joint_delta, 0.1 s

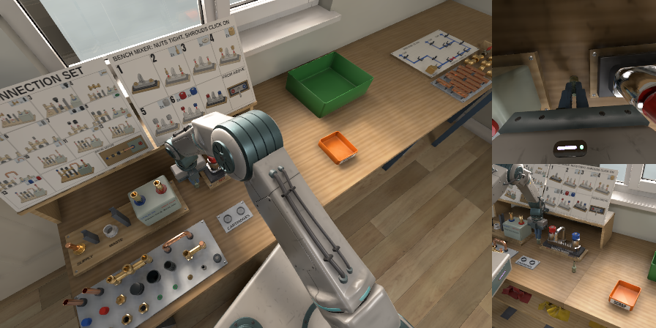R joints -75 62 11 77 -15 42 17, 148 606 41, 0 1 -100, 96 -27 0, 7. Torso joints 589. Base. Head 41 58. Camera -25 196 797, 40 35 -85, 66 -75 0

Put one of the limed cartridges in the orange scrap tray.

R500485500505504509505493 B500500500 E500500
